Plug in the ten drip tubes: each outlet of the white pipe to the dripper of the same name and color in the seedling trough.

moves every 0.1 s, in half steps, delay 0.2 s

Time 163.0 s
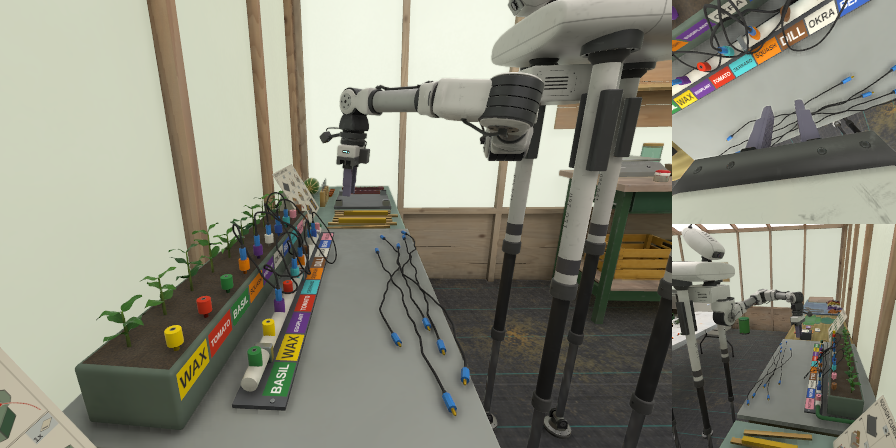C516 R506544463495600502536500593031e578493403

R525516397485530478500e524498491
R525518397485530478500e521498492
R524520397484530480500e519500493
R524526399484530480500e519500493
R523532402482530481500e517502494
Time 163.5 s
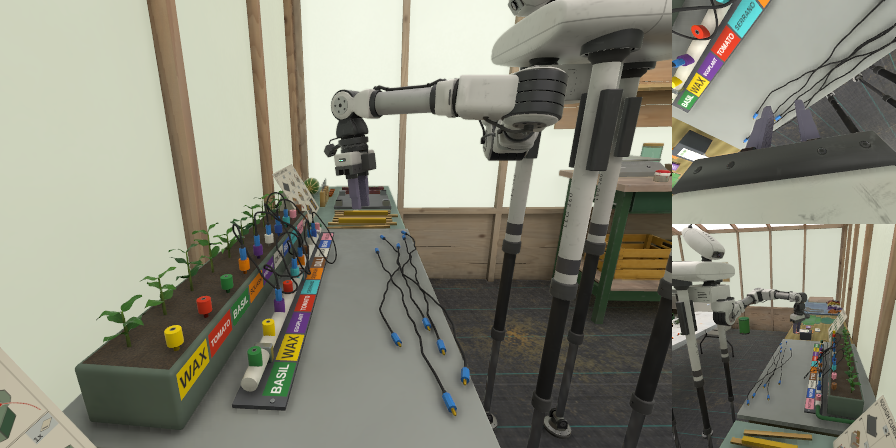C516 R512548439512599492557500582031e584492401

R521536402480530482500e515502494
R520542405481530484500e515502494
R521548409480530486500e517504494
R521556413478530487500e515506494
R517566421478532487500
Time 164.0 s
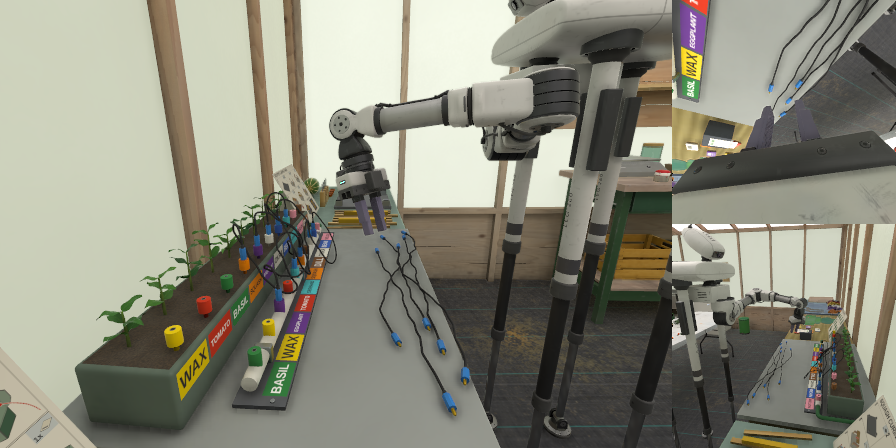C516 R519557411524593470578500562031e589493399

R515576431479532489500
R514584439479530489516
R512592453478530491500
R506594466476530494500e483530500
R503588480479528495500
